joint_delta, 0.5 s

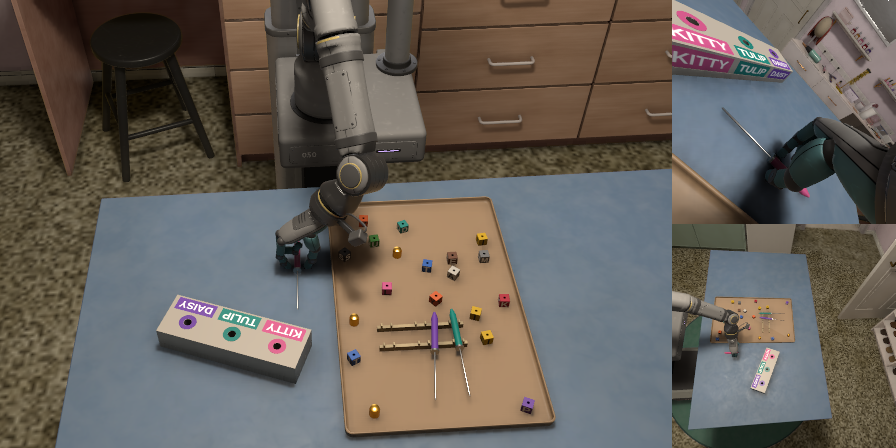R joints 7 32 13 107 127 -60 -48, 467 -79 853, 1 0 -100, -4 -100 0, 11, tips 13 23 105, 12 56 106, 6 37 62. Torso joints 516. Base. Camera 1356 -87 1852, -70 6 -71, 8 100 0

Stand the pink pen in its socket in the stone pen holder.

R500502500500499501501489t500511499i501489500m500500499 B500500500
